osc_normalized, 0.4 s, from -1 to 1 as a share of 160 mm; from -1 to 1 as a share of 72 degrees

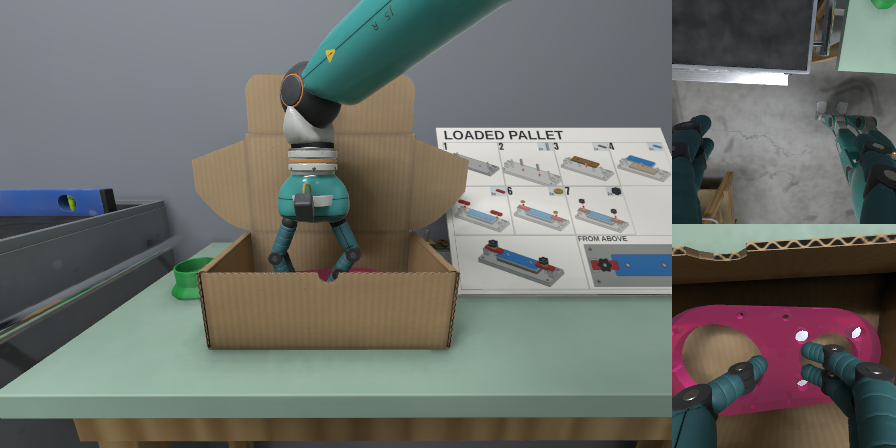R 529 29 906, -1 0 -100, 0 100 0, 30, tips 0 -24 145, 12 23 146, -12 23 146. L 329 480 1190, 0 0 -100, 0 -100 0, 126, tips 0 75 145, 12 -74 147, -12 -74 147. Base. Head 0 14. Camera 201 0 1072, 97 0 -25, 0 -100 0

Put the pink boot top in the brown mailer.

[-0.001, 0.000, -0.141, 0.000, 0.000, 0.000, 0.74, 0.000, -0.156, 0.076, 0.000, 0.122, 0.047, 0.000, 0.128, 0.052, 0.000, 0.000, 0.000, 0.000, 0.000, 0.000, -1.00, 0.000, 0.000, 0.000, 0.000, 0.000, 0.000, 0.000, 0.000, 0.000, 0.000, 0.000, 0.000, 0.000, 0.000]
